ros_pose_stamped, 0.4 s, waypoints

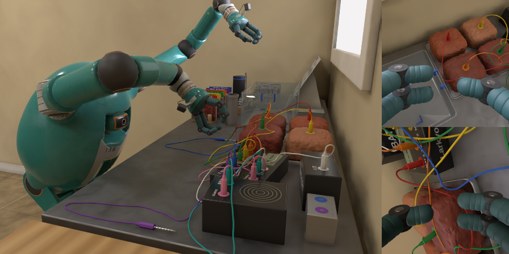R 570 -79 99, 76 -15 -64, -58 31 -76, 22, tips 0 -20 129, 12 20 130, -12 19 131. L 596 293 348, 66 -35 -66, -48 -88 0, 22, tips 0 20 130, 12 -20 131, -12 -19 130. Base. Camera 803 -980 346, -34 91 -26, 94 34 -1
right_pose: {position: {x: 0.5700, y: -0.0792, z: 0.0988}, orientation: {x: -0.505, y: 0.751, z: -0.303, w: 0.299}}
right_gripper: {position: 0.0224}
right_thumb: {thumb_x: 0.0000, thumb_y: -0.0202, thumb_z: 0.1292}
right_index: {index_x: 0.0115, index_y: 0.0196, index_z: 0.1303}
right_middle: {middle_x: -0.0115, middle_y: 0.0189, middle_z: 0.1307}
left_pose: {position: {x: 0.5960, y: 0.2932, z: 0.3485}, orientation: {x: 0.884, y: -0.225, z: 0.398, w: 0.099}}
left_gripper: {position: 0.0223}
left_thumb: {thumb_x: 0.0000, thumb_y: 0.0201, thumb_z: 0.1296}
left_index: {index_x: 0.0115, index_y: -0.0195, index_z: 0.1310}
left_middle: {middle_x: -0.0115, middle_y: -0.0191, middle_z: 0.1301}
base: {forward: 0.0000, left: 0.0000, turn_left: 0.000}

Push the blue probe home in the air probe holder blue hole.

right_pose: {position: {x: 0.5615, y: -0.0381, z: 0.0910}, orientation: {x: -0.342, y: 0.875, z: -0.186, w: 0.287}}
right_gripper: {position: 0.0222}
right_thumb: {thumb_x: 0.0000, thumb_y: -0.0208, thumb_z: 0.1297}
right_index: {index_x: 0.0115, index_y: 0.0194, index_z: 0.1302}
right_middle: {middle_x: -0.0115, middle_y: 0.0192, middle_z: 0.1306}
left_gripper: {position: 0.0221}
left_thumb: {thumb_x: 0.0000, thumb_y: 0.0199, thumb_z: 0.1295}
left_index: {index_x: 0.0115, index_y: -0.0200, index_z: 0.1302}
left_middle: {middle_x: -0.0115, middle_y: -0.0190, middle_z: 0.1301}
base: {forward: 0.0000, left: -0.0002, turn_left: 0.000}
